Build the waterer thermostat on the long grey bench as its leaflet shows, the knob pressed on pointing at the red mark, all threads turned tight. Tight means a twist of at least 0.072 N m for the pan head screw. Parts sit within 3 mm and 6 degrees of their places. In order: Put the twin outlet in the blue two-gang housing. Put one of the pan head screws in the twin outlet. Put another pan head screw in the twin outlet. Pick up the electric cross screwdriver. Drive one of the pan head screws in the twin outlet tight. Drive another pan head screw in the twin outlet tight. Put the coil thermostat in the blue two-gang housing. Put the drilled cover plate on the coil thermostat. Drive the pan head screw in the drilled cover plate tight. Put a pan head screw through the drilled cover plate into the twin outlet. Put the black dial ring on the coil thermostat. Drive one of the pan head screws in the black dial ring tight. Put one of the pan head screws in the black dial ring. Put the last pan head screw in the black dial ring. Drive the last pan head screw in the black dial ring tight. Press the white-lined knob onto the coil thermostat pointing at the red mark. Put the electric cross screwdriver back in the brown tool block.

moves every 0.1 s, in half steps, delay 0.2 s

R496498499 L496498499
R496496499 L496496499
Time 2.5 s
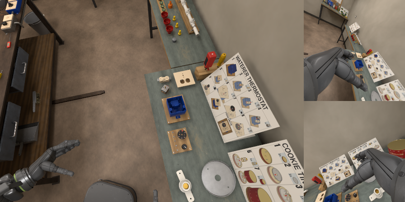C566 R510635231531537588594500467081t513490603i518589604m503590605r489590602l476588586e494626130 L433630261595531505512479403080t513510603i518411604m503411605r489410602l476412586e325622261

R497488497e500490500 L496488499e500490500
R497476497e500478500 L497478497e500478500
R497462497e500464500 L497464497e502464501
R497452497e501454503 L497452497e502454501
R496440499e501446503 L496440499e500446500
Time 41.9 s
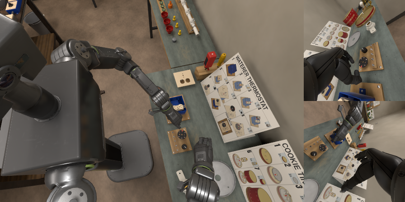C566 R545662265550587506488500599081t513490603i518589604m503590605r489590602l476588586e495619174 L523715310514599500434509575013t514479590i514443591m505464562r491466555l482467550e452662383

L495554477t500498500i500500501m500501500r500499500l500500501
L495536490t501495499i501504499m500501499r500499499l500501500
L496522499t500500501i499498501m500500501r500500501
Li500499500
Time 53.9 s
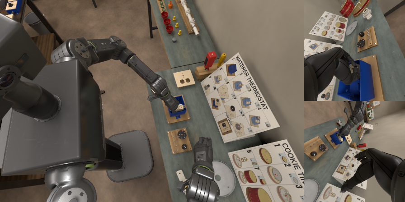C566 R545662265550587506488500599081t513490603i518589604m503590605r489590602l476588586e495619174 L520718333509599508433500574000t515471590i516454592m505462553r492466549l483468548e447654394

hold
hold
L500500500
L502498501
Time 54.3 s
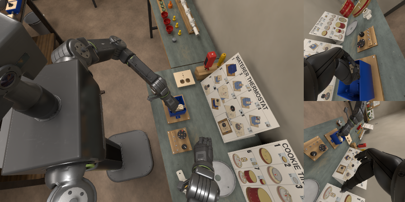C566 R545662265550587506488500599081t513490603i518589604m503590605r489590602l476588586e495619174 L519718333509599508433500574000t514471590i516455592m505462553r492466549l483468548e447654394

hold
L500500500
hold
Ll500501501
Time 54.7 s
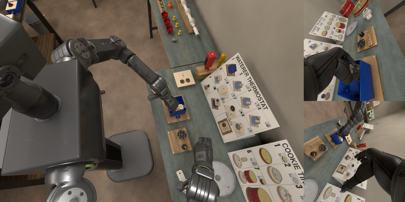C566 R545662265550587506488500599081t513490603i518589604m503590605r489590602l476588586e495619174 L520718333509599508433500574000t514471590i516455592m505462553r492466549l483468548e447654394

hold
hold
Lt500497499i500502499
Lt501500500i500501500l500499499
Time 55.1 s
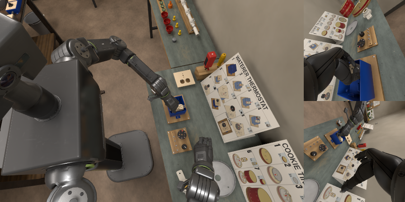C566 R545662265550587506488500599081t513490603i518589604m503590605r489590602l476588586e495619174 L520718333509599508433500574000t514472591i516455592m505462553r492466548l483469548e447654394

Lt500501500i500499500
Lt500502500i500498500
Lt500503500i500496500
Lt500503500i499496500
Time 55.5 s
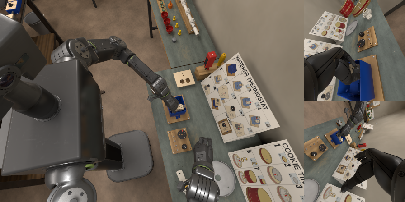C566 R545662265550587506488500599081t513490603i518589604m503590605r489590602l476588586e495619174 L520718333509599508433500574001t514472591i516455592m505462553r492466548l482468547e447654394

Lt500506500i499491500m500501504r500500503l500500501
Lt500503500m500500505
Lt500501500m500500505r499499504l500500502
Lm500500505r500500504
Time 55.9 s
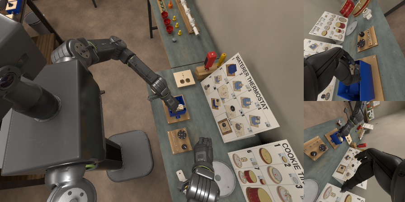C566 R545662265550587506488500599081t513490603i518589604m503590605r490590602l476588586e495619174 L520718333509599508433500574009t514477591i515448592m505463555r492466549l482468548e447654394

Lm500501504
L500494500r500501503
L500490500r500500502
L498484499m500500501
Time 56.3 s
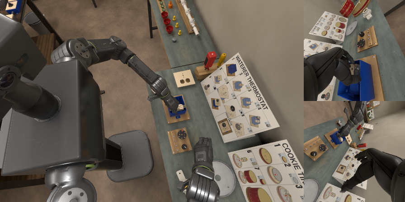C566 R545662265550587506488500599081t513490603i518589604m503590605r489590602l476588586e495619174 L520718333509599508433500574010t514477591i515444592m505463561r492466554l482468549e447654394

L497478501
L497468501
L498464499
L498468499
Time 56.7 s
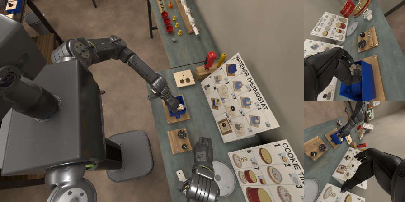C566 R545662265550587506488500599081t513490603i518589604m503590605r489590602l476588586e495619174 L520716333509599508433500574010t514477591i515444592m505464562r492466555l482468549e447653394

L498478499
hold
hold
hold
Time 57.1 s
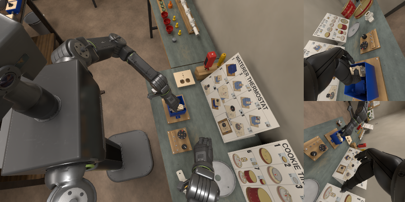C566 R545662265550587506488500599081t513490603i518589604m503590605r489590602l476588586e495619174 L520712333509599508433500574010t514477591i515444592m505464562r492466555l482468549e447651396

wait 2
L498498487496500499500
L500498468493500496500
L501496437484502491500
L504496409479502487500
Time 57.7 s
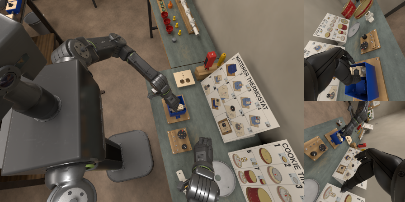C566 R545662265550587506488500599081t513490603i518589604m503590605r489590602l476588586e495619174 L520711332509599508433500574010t514477591i515444592m505464562r492466555l482468549e447651396

L506506391479502487500
L508520385
L507542387498500499500
L506562395511498506500
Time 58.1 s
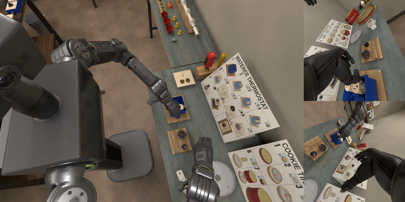C566 R545662265550587506488500599081t513490603i518589604m503590605r489590602l476588586e495619174 L521711322514599500434509575010t514477591i515444592m505464562r492466555l482468549e448657390

L506574403518498510500
L504576415522498511500
L502566440
L500550466509500505500
